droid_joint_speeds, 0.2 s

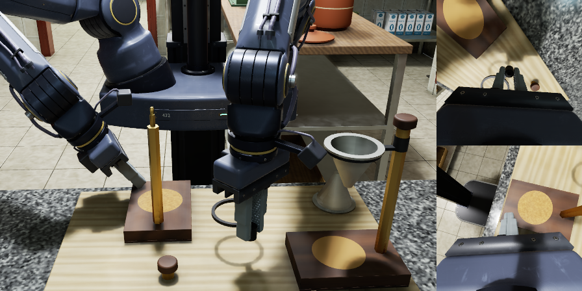R joints 45 58 47 109 -39 47 -86, 391 -128 831, -19 55 -82, 94 33 0, 0. L joints -22 66 -15 60 -6 60 62, 605 53 870, 0 0 -100, 68 -73 0, 19. Torso joints 529. Base. Camera 1166 -36 1271, -90 7 -43, 7 100 1

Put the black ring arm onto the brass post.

[0.00, 0.00, 0.00, 0.00, 0.00, 0.00, 0.00, 1.00, -0.37, -0.39, 0.08, 0.22, -0.08, 0.27, -0.12, 0.94, 0.000, 0.000, 0.000, 0.00]
